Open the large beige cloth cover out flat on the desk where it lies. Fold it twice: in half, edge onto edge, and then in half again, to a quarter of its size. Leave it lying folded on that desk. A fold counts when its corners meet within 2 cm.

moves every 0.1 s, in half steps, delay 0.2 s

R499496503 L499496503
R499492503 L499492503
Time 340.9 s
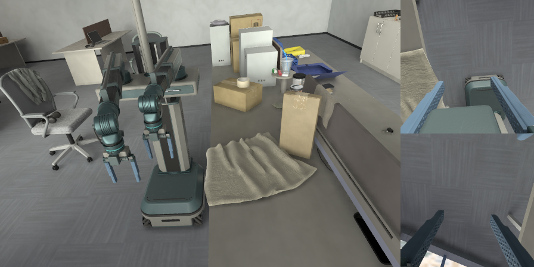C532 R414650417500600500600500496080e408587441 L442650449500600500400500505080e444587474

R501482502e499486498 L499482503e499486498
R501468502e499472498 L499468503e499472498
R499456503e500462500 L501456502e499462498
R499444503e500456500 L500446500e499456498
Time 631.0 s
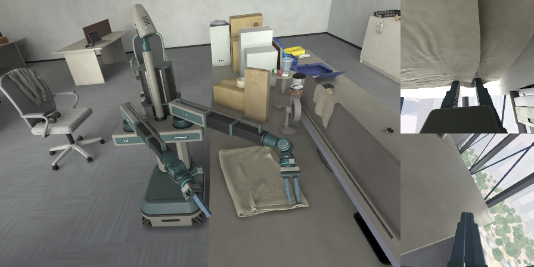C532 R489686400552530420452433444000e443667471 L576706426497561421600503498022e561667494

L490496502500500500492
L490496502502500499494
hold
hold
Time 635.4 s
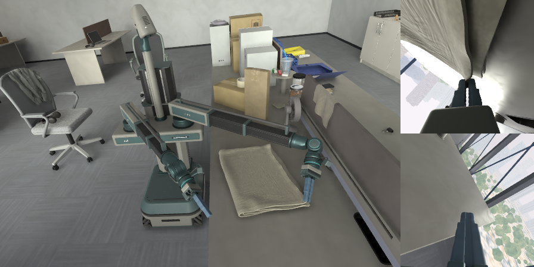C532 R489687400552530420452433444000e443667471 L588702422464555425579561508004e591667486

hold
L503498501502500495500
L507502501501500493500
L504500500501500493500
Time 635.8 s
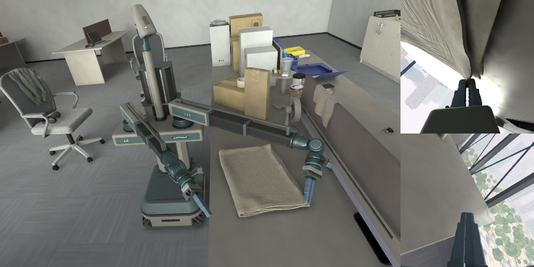C532 R489687400552530420452433444000e443667472 L588703422464557426579561508004e592667485

L501496502
hold
hold
hold
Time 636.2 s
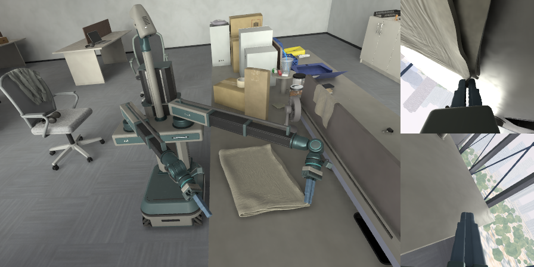C532 R489687400552530420452433444000e443667471 L589704422466558426581558508004e592667485

L498494501500500500510
hold
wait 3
L499494503
hold
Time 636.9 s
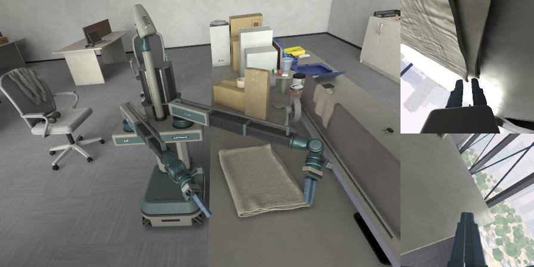C532 R489687400552530420452433444000e443667471 L589704422465558426581558508014e592667485

hold
L503494501497502493500
L504496500495504485500
L506496499493508479500
L508496499491510474500
L511496500490510472500
L511496500492510471500
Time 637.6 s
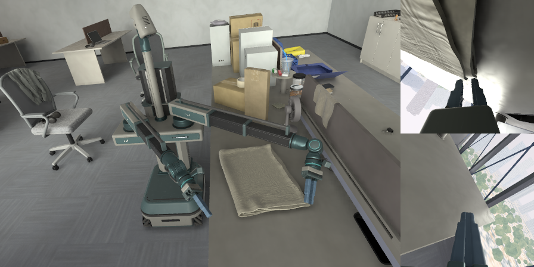C532 R489687400552530420452433444000e443667472 L590705422469559425586550503014e591667485

L514496496492510471500
L517496495494510472500
L518498496495510474500
L518496496496510476500
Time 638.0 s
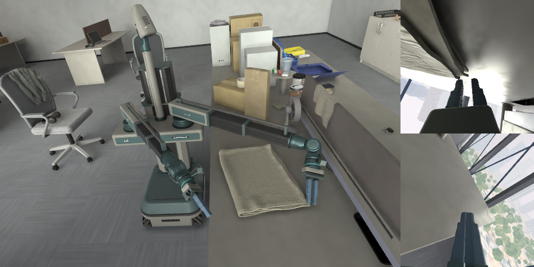C532 R489687400552530420452433444000e443667471 L593705421476560423595531494014e589667486

L514496496496508480500
L510494498496506486496
L501484502493504490500
L494472507485506491493
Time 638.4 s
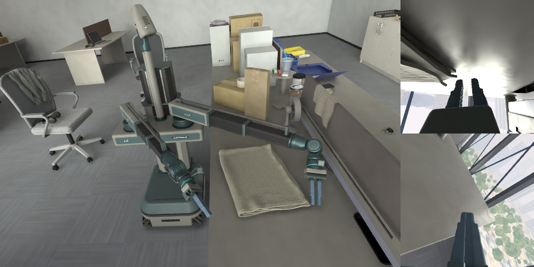C532 R489687400552530420452433444000e443667472 L597706420481561423598513486014e590667485

L480464513482508493500
L469462518482510493486
L466468517484508494500
L475476513489506496500
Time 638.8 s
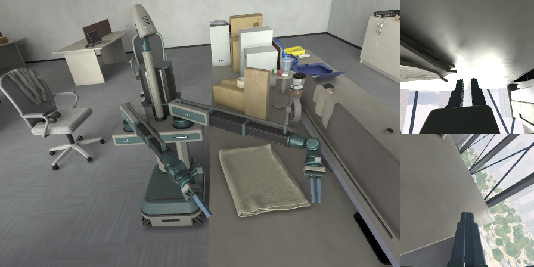C532 R489687400552530420452433444000e443667472 L596702421481555418598505480004e589667489

L485486506
hold
hold
hold
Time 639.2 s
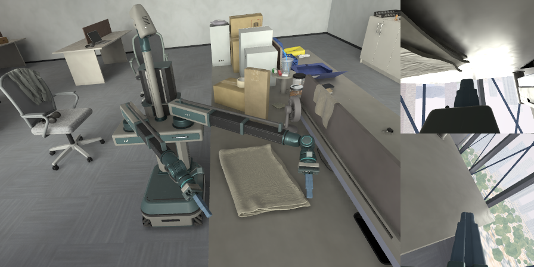C532 R489687400552530420452433444000e443667471 L591698424479548415597500476000e585667493

L499494503495514478500
L499494503488528453500
L499494503483538431500
L498494501480546419500
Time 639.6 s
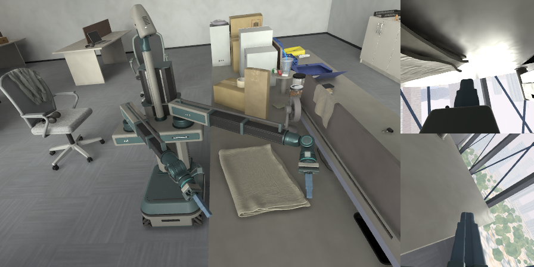C532 R489687400552530420452433444000e443667471 L591698424478548415596493472000e585667493

L498494501478550416500
L498494501477550414500
L499494503477550412500
L499494503477548414500
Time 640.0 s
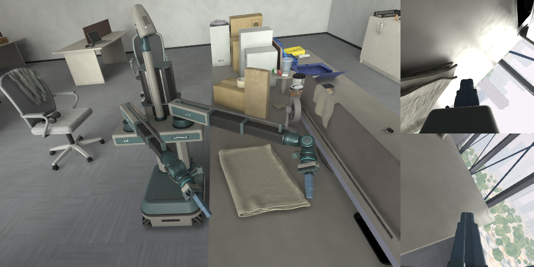C532 R489687400552530420452433444000e443667471 L591698424478548415556435449000e585667493

L498494501481544423500
L498496501484536435510
L498496501490526458507
L501498502497516479513
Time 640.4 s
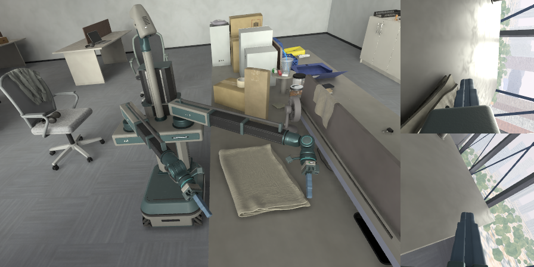C532 R489687400552530420452433444000e443667471 L591698424478548415491412453000e585667493

L503502501501512487500
L502502499500514485509
L500504500502516484500
L498506501502516484518
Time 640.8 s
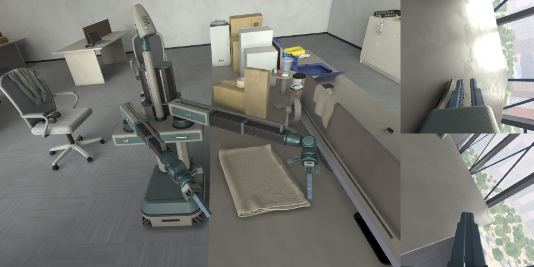C532 R489687400552530420452433444000e443667471 L591699424477550416471414457010e586667492

L495506502503518486500
L490506502503518488500
L486504502502516490500
L480502504501514493500
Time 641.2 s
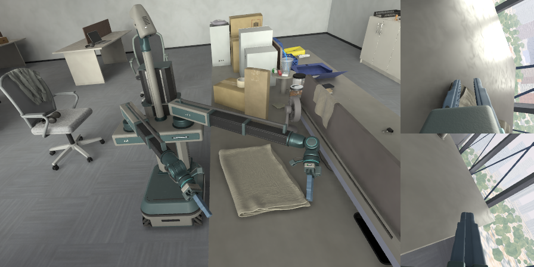C532 R489687400552530420452433444000e443667471 L591702424471554421455420462022e589667490

L483498505502510495500
L486496504501508497500
hold
hold
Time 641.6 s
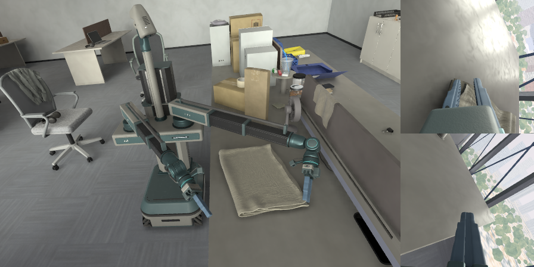C532 R489687400552530420452433444000e443667471 L588703424467556424447422465022e589667488

hold
L501494502497504493500
L503494501494510485500
L502496504492518477500
L502496504489522470500
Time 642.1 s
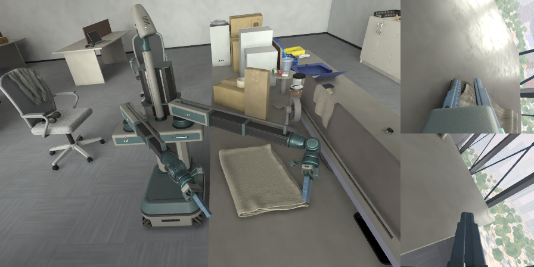C532 R489687400552530420452433444000e443667471 L587703424466556424443424468022e589667488

L499494503487522471500
L496494502489520474500
L496496502490518476500
L495496502491516475500
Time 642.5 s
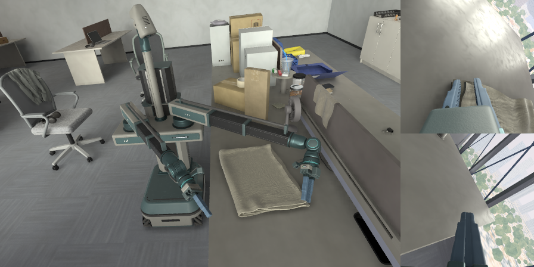C532 R489687400552530420452433444000e443667471 L588703424466557425425435485022e590667488

L495494502494510485500
L496494502498504495500
L501494502
L501494502500500500492
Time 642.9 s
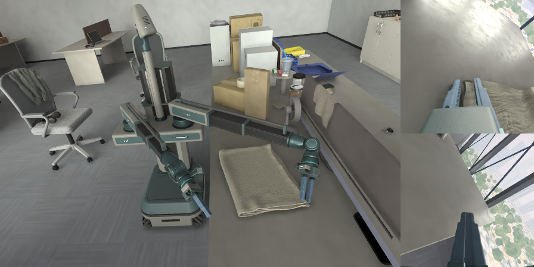C532 R489687400552530420452433444000e443667471 L587704424466557425416445496022e589667488

L499494503
L496494502
hold
L496494502500500500494
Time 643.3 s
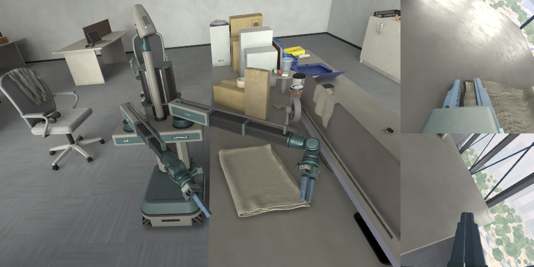C532 R489687400552530420452433444000e443667471 L587704424466557425416445496022e589667488

hold
L498494501500500500495
hold
hold
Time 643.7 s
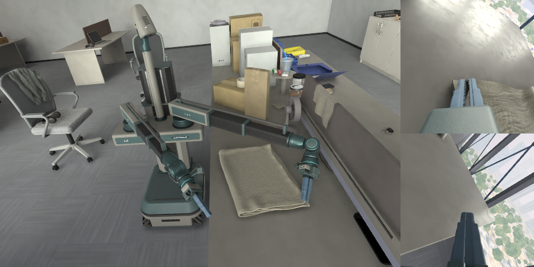C532 R489687400552530420452433444000e443667471 L587704424466557425416445496003e589667488

hold
L499494503
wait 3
L500488500500496504500
L502482499499492512500
L503476501498488516500
L504474500498486521500
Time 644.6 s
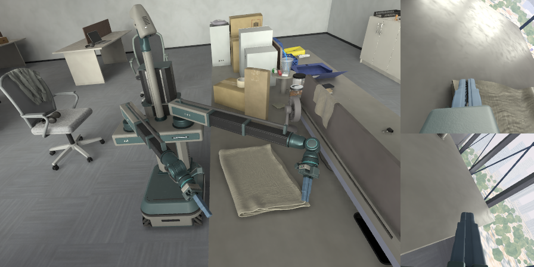C532 R489687400552530420452433444000e443667471 L587703424466556425417444495003e589667488

L504472498496484521500
L504472498497484523500
L504476500499484522500
L506478499501484522500
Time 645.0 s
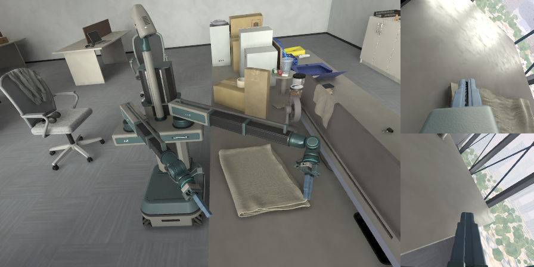C532 R489687400552530420452433444000e443667471 L588699424467550420427433488003e590667490

L508482499503486523500
L508484499503486523500
L508484499503486521500
L506486499502486519500
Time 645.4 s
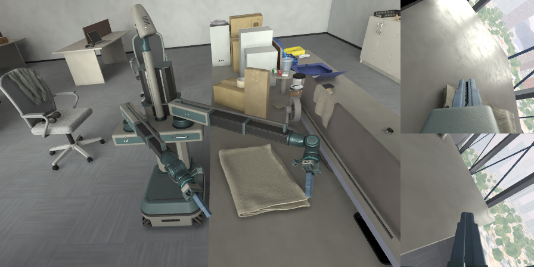C532 R489687400552530420452433444000e443667471 L590696423468545417441421481003e590667492

L504488500502488514500
L504490500502492510500
L503492501501496506500
hold
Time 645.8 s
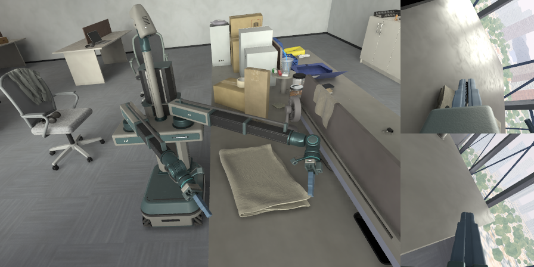C532 R489687400552530420452433444000e443667471 L591694423470542415454415474003e590667493

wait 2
L498494501
hold
L498496501503496507500
L499496503506492515500
L499498503510488522500
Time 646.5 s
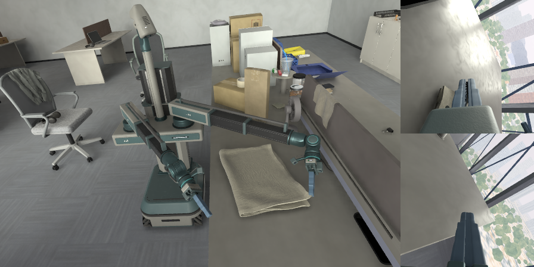C532 R489687400552530420452433444000e443667471 L592694423470541414458413473003e591667493

L499500503511486526500
L498500501514486527500
L499500503512484527500
L499498503512484527500
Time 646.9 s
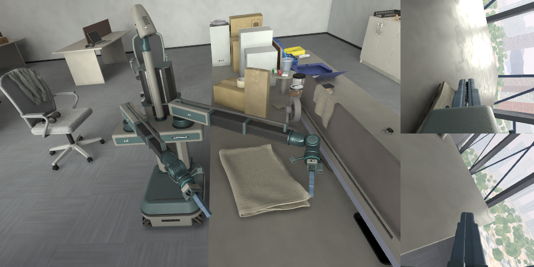C532 R489687400552530420452433444000e443667471 L592695423471543415477410463003e590667493

L497498503512484527500
L499500503514484527500
L499500503514484527500
L498498501512484527500
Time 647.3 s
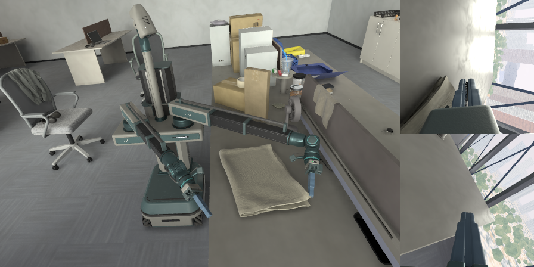C532 R489687400552530420452433444000e443667471 L592696423471545415501412453003e590667492

L498498501512484527500
L499500503512484527500
L499500503512484527500
L499500503512484527500
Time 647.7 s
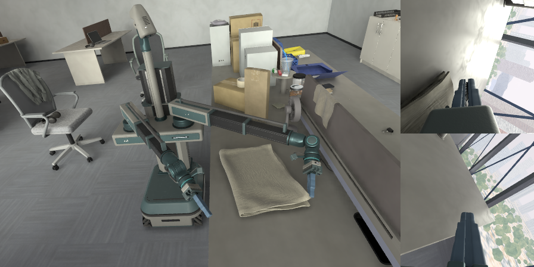C532 R489687400552530420452433444000e443667471 L592697423472546416522418447003e590667492

L499500503512484527500
L499500503512482527500
L498498501511482526500
L496498502511482526500
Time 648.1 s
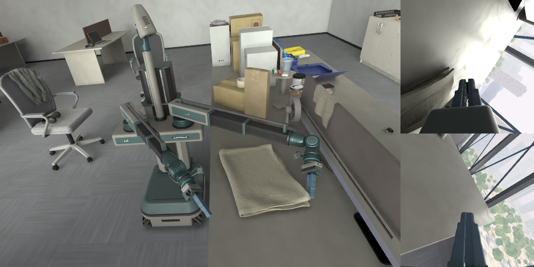C532 R489687400552530420452433444000e443667471 L592698423472549417547432444003e590667492

L497500503511484526500
L499500503513484525500
L501498502510484524500
L498496501508488518500
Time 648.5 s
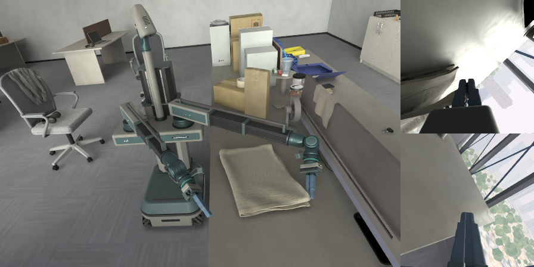C532 R489687400552530420452433444000e443667471 L592699424473550418566448446003e589667491

L499496503505492511500
L498498501502500499500
L498498501500506489500
L500498500496512480500
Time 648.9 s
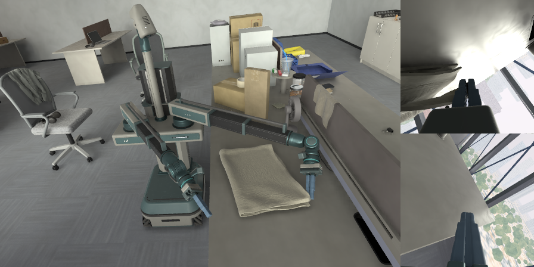C532 R489687400552530420452433444000e443667471 L592700424473551418575458449003e589667491

L500498500496516476500
L500500500495518474500
L498498501495518474500
L498498501495518474500
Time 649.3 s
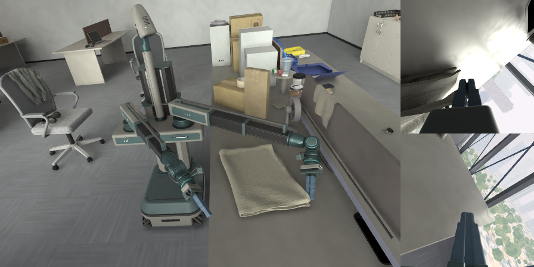C532 R489687400552530420452433444000e443667471 L592701423473553420563447444003e589667490

L500498500495518474500
L500498500495518474500
L500498500495518474500
L498498501495516474500
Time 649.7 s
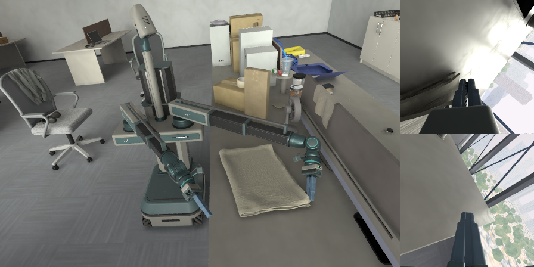C532 R489687400552530420452433444000e443667471 L592702423473555421543434439003e590667489

L498498501495516478500
L498498501496512482500
L501496502498510486500
hold
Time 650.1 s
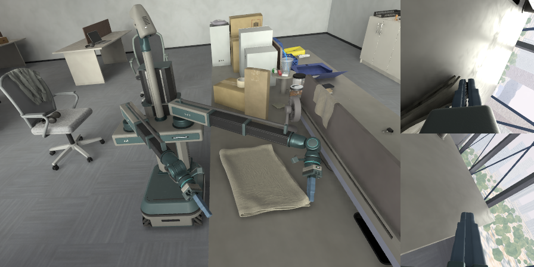C532 R489687400552530420452433444000e443667471 L592703423473556422526426438003e590667489

L501494502
hold
hold
L498494501500500500510
L498494501500500500508
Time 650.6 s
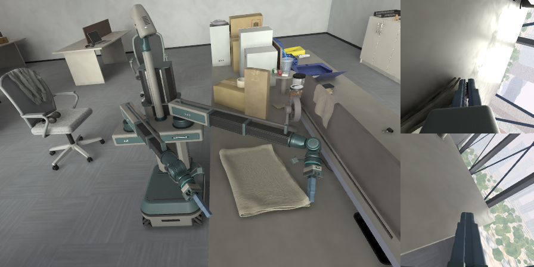C532 R489687400552530420452433444000e443667471 L592703423473557422518424438003e590667488

hold
hold
hold
hold
hold
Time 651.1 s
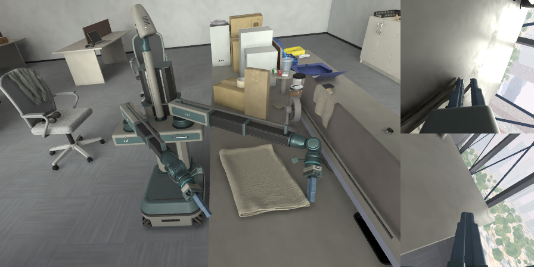C532 R489687400552530420452433444000e443667471 L592703423473557422518424438011e590667488

hold
L507494501500494500500
L518492501500488500500
L523484503496484506500
L524476505493480510500
L517470508490478513500
L509468511489482516500
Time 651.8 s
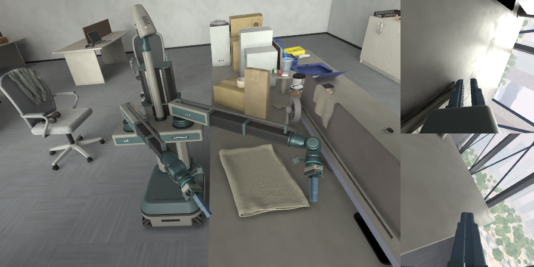C532 R489687400552530420452433444000e443667471 L595703423477556421522424439011e590667489

L505470511490488513500
L503476507493490510500
L500484504
L499490503
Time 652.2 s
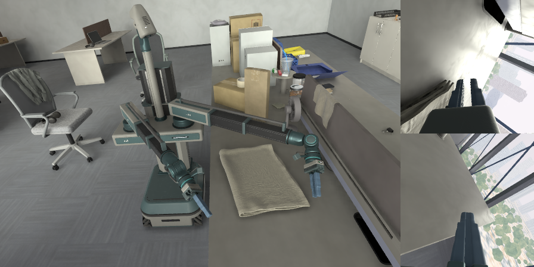C532 R489687400552530420452433444000e443667471 L599698425483547414540423450011e589667495

hold
hold
R499492503 L499490503
R499484503e502488499 L499482503e502488499
R499472503e502476499 L498470501500500500500e502476499
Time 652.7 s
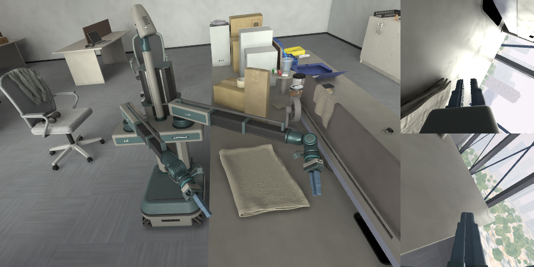C532 R489687400552530420452433444000e443667471 L599696425484546412542423452011e589667496

R498460501e502466499 L498460501e502466499
R498450501e502460499 L498448501e503460501
R498440501e501456502 L499440503e502456504
R499440503e501456502 L499438503e502456504
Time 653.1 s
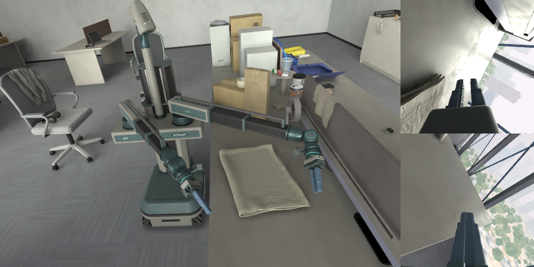C532 R489681400552530420452433444000e443662472 L599690425484546412542423452011e589662496

R499442503e501456502 L498440501e501456502
R498446501e502456499 L498444501e500456500
R498446501e500456500 L498444501e500456500
R498446501e500456500 L498446501e500456500
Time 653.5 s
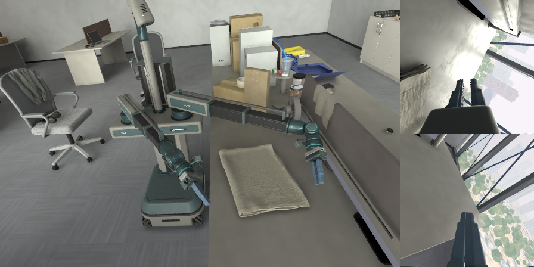C532 R489669400552529420452432444000e443652472 L599679425484544412543422454011e589652496

R497446503e501456502 L499444503e501456502
R497448503e501456502 L497446503e500456500
R499448503e502456499 L497446503e500456500
R498446501e502456499 L498444501e502456499
